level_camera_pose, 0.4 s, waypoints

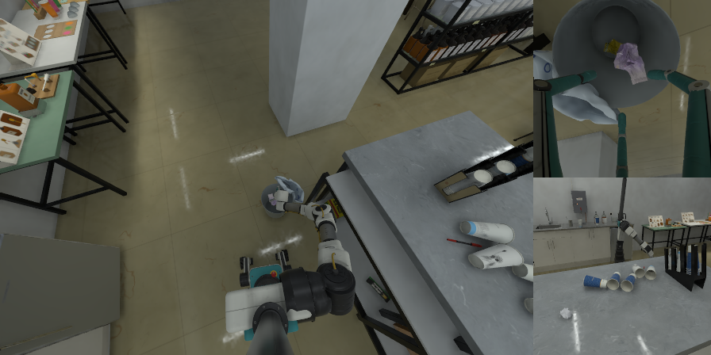R 84 1393 524, -7 94 33, -86 -22 45, 96, tips 0 -54 200, 47 27 200, -47 27 200. Base. Head -9 63. Camera 1764, 0 89 45, 100 0 0
R521848381493594533414478545096t500500500i500500500m500500500 B500500500 E500500

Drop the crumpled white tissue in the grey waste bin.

R521848381493594533414478545100t500498499i502502499m499501500 E500499
